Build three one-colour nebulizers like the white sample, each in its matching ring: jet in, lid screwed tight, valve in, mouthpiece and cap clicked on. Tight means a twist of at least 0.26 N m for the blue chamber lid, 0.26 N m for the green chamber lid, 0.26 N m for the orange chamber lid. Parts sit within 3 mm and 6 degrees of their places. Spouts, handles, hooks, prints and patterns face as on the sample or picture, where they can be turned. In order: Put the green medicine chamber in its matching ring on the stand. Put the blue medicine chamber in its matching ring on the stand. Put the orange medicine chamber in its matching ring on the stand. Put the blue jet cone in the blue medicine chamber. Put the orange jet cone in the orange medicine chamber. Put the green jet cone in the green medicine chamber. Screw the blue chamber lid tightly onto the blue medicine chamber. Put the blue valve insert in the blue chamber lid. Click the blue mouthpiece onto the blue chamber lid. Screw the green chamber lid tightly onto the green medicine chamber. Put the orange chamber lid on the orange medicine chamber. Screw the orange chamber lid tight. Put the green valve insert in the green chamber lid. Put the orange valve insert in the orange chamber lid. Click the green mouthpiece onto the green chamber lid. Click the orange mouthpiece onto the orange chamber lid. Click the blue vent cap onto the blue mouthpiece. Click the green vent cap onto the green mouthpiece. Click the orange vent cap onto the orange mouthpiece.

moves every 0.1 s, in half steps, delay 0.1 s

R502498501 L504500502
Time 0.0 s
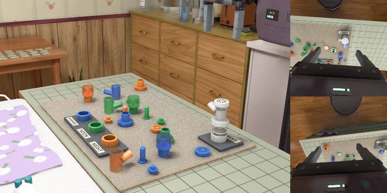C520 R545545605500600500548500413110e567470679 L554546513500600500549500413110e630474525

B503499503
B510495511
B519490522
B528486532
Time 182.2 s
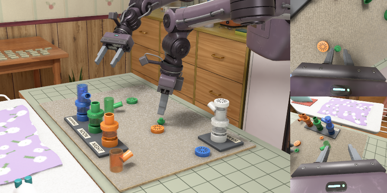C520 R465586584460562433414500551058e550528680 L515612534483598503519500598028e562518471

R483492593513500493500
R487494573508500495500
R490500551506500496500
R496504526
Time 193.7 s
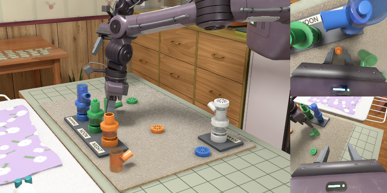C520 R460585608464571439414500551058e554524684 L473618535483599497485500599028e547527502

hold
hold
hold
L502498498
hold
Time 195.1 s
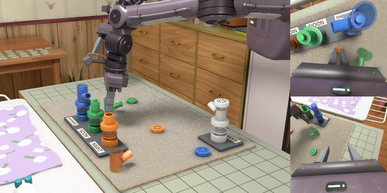C520 R460585608464570439414500551058e554524684 L473609532483599497485500599011e548522498

L514432423e523446460
L515440411e527454456
L515452405
L515464403
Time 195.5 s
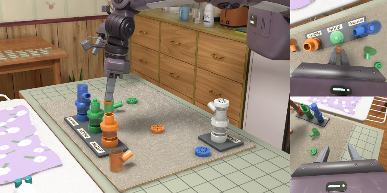C520 R460585608464571439414500551058e554524684 L475594516483598497485500599011e554511487

L513474407
L511484427
L510494449
L508500471
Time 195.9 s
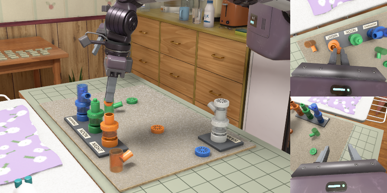C520 R460585608464571439414500551058e554524684 L477588497483599498485500599011e560508477

L505504488
hold
hold
hold
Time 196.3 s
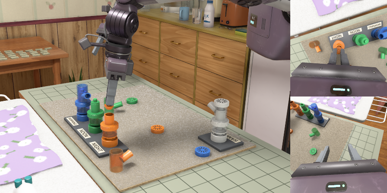C520 R460585608464571439414500551058e554524684 L478589493483599497485500599011e561508475

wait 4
L502500500
hold
hold
hold
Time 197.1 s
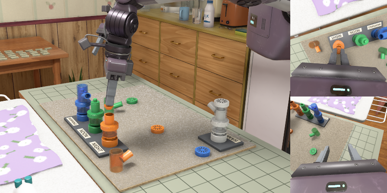C520 R460585608464571439414500551058e554524684 L478589493483599497485500599011e561508475

L504502500
L504508500
L504514500
L502518498
L502518498
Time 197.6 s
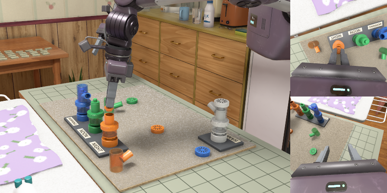C520 R460585608464571439414500551058e554524684 L478591493483599497485500599011e561509475

L504516500
L504510500
L504506498
hold
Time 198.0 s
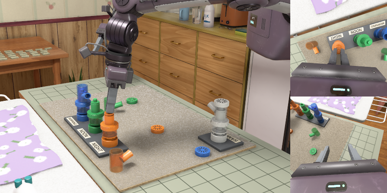C520 R460585608464571439414500551058e554524684 L478595493483599497485500599011e560511475

hold
L502500500
hold
hold
hold
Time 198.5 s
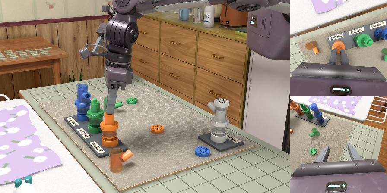C520 R460585608464571439414500551058e554524684 L478595493483599497485500599011e560511475

L502500498500500500513
hold
hold
L504500500
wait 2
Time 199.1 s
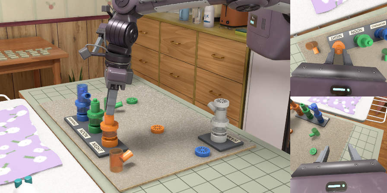C520 R460585608464571439414500551058e554524684 L478595493483599497485500599024e560511475

L502494498
L502488498
L504480504
L503474512500498502500
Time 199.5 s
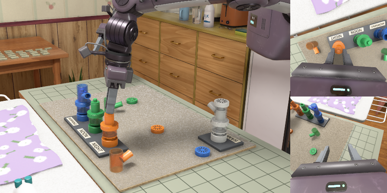C520 R460585608464571439414500551058e554524684 L478594493483599497485500599024e560511475

L500476530500498504527
L496486554500498504500
L494500578500496506500
L493514596497494508500
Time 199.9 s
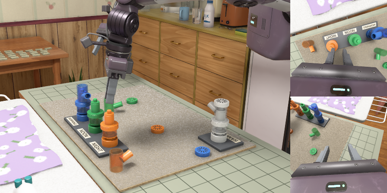C520 R460585608464571439414500551058e554524684 L477590502481598497483500599029e559509477

L490520606497494508500
L490520608499496508500e465512564
L490522606499496510500e469512566
L492522604499494510500
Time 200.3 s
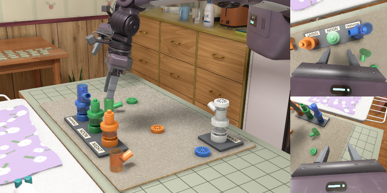C520 R460585608464571439414500551058e554524684 L474594525475597494479500598051e553511487

L493522602499494508500
L493522600497496508500
L492520586497496508500
L495520566500496506500
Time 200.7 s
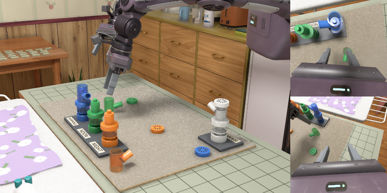C520 R460585608464571439414500551058e554524684 L472600548469595492475501597051e548515504

L499518540500498504500
L503514516
L502506502
hold
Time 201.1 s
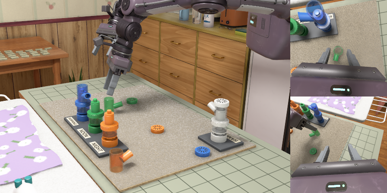C520 R460585608464571439414500551058e554524684 L471603556467594491474501596051e546518513

hold
hold
L504506498
L504514498
L504526496
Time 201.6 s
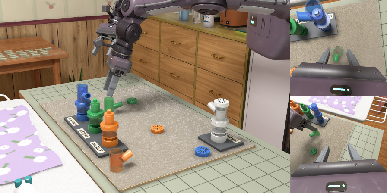C520 R460585608464570439414500551058e554524684 L471605556467594491474501596051e546519513

L502534496502500502500
L502536498
L504534498
L504524498
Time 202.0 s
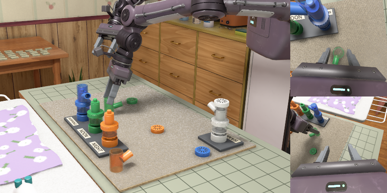C520 R460585608464571439414500551058e554524684 L471612556467594491474500596051e545523513

L504516498
hold
hold
L502496496500500500477
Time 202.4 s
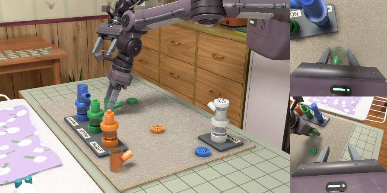C520 R460585608464571439414500551058e554524684 L471615556467594491474500597051e545525514

hold
L504498498
hold
hold
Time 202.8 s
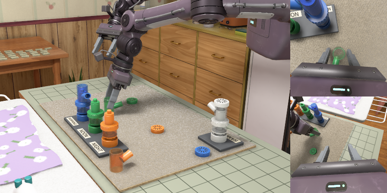C520 R460585608464571439414500551058e554524684 L471615556467594491474500597051e545525514

hold
hold
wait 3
L502498498500500500492
hold
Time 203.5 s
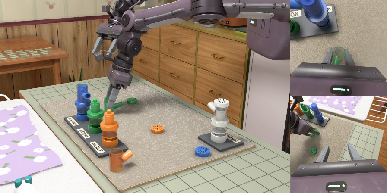C520 R460585608464571439414500551058e554524684 L471615556467594491474500596033e545525514

L504494498
L504486498
L502474494500502500500
L501464490500506500500
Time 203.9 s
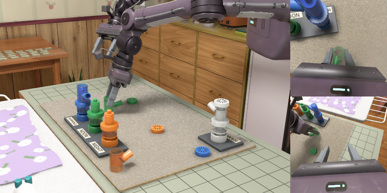C520 R460585608464571439414500551058e554524684 L471613556467594491474500597033e545525514

L500450476500516500500
L499440462500528500500
L496434446500542500500e517452437
L493430433500552500500e523450431
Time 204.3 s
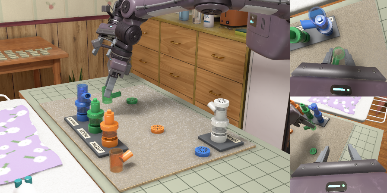C520 R460585608464570439414500551058e554524684 L470602550466594496490500600033e547518506

L491428425500560500500
L492432421502564500500
L492440419500564500500
L494452421500564500500
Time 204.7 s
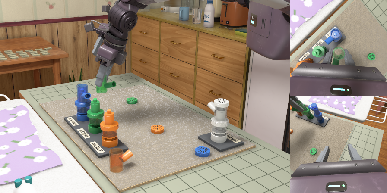C520 R460585608464571439414500551058e554524684 L467587533468594513535500594033e553507489

L495470427500560500500
L497486436500552500500
L498500450500540500500
L499508464500526500500
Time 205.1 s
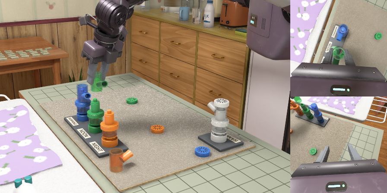C520 R460585608464571439414500551058e554524684 L466582519476594525571500571033e557504484

L501510482498514500500
L502508494
hold
hold
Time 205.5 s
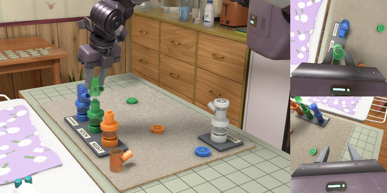C520 R460585608464571439414500551058e554524684 L465584515478594526577500564033e557505484

hold
L504504498
L504510498
L504516498
L504520498
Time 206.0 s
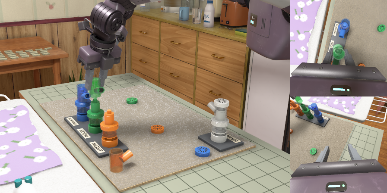C520 R460585608464571439414500551058e554524684 L465585515478594526577500564033e556505484

L504518498
L504514500
L504512500
L504512498
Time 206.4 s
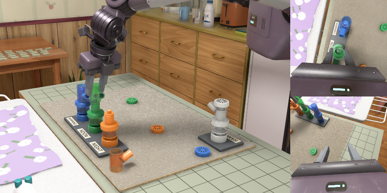C520 R460585608464571439414500551058e554524684 L465589515478594526577500564033e556507484

L504508498
L506508498
L504510498
hold
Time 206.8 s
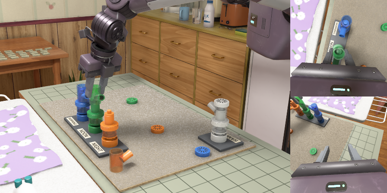C520 R460585608463570439414500551058e554524684 L465590515477594526577501564033e556508484

hold
L506502498
L506496498
L504490498
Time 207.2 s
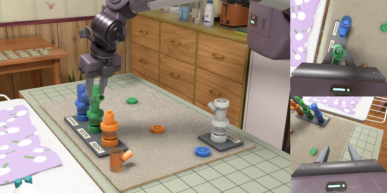C520 R460585608464571439414500551058e554524684 L465590515478594526577500564033e556508484

L504486498
L506488500
hold
hold
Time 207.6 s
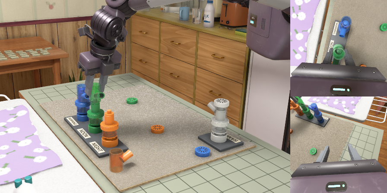C520 R460585608464571439414500551058e554524684 L465589515478594526577500564033e556507484

hold
hold
hold
hold
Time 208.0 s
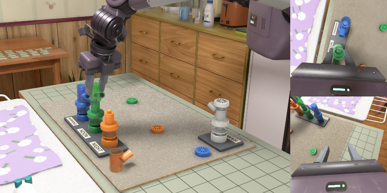C520 R460585608464571439414500551058e554524684 L465589515478594526577500564033e556507484

L502500496
L502502496
L502506498
L502508498
L504510498
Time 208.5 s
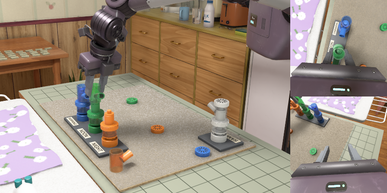C520 R460585608464571439414500551058e554524684 L465589515478594526577500564033e556507484

L504508498
L504508498
L504510498500500500500
hold
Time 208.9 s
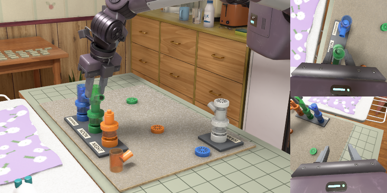C520 R460585608463570439414500551058e554524684 L465590515478594527577500564033e556508484

hold
L502502494
L502496494
L504490498
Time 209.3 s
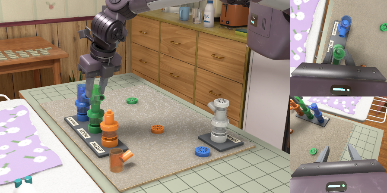C520 R460585608464571439414500551058e554524684 L465590515478594527577499564033e556508484

L504486500
L504488498
hold
L504498498
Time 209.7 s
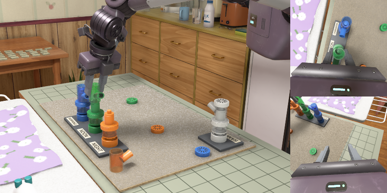C520 R460585608464571439414500551058e554524684 L465589515478594526577500564033e556507484

hold
hold
hold
L504500500
L504504500
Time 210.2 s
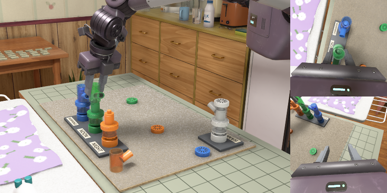C520 R460585608464571439414500551058e554524684 L465589515478594526577500564033e556507484

L504506498
L504508498
L504510498
L504510498
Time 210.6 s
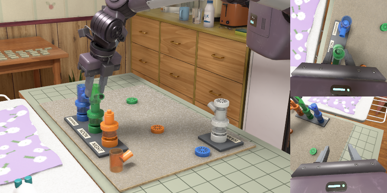C520 R460585608464571439414500551058e554524684 L465590515478594526577500564033e556508484

L504506498
L504502498
hold
hold
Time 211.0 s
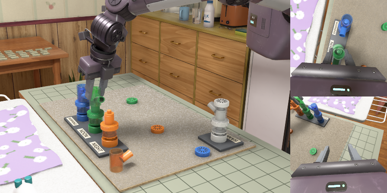C520 R460585608464571439414500551058e554524684 L465592515478594526577500564033e556509484

L504502498
L504508498
L504514498
L504520498498500498500
L506530496
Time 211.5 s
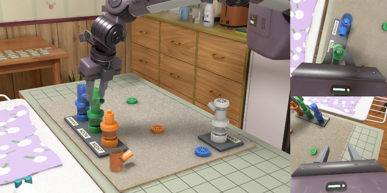C520 R460585608464571439414500551058e554524684 L465593515478594527577500564033e556509483

L504534496
L506536494
L508542495498500496500
L506534494
